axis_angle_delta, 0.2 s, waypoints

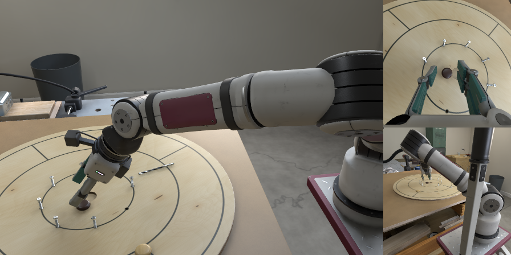R 954 -7 99, 55 -26 -80, -21 -96 17, 46. Camera 791 643 605, -10 -86 -50, -99 12 -1

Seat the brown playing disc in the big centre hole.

position: -0.1 -0.1 0.0
